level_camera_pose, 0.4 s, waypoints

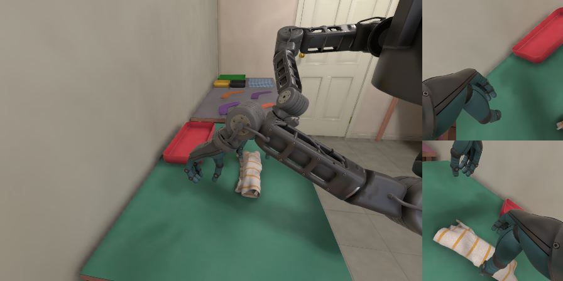R 141 391 587, 0 100 -1, -98 1 20, 80, tips 15 -1 125, 21 94 126, 4 94 126, -13 95 122. L -24 358 437, -1 100 0, 93 1 -36, 30, tips 15 -25 124, 21 -69 126, 4 -70 125, -13 -70 122. Camera 487, -2 48 87, 100 4 0
R535598397500600499402501520080t500500500i500500500m500500500r500500500 L494590359499600500593501464030t500500500i500500500m500500500r500500500

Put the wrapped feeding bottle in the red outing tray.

R535598397500600499402500520083t500498500i501503500m501502500r500495500 Lm500501500
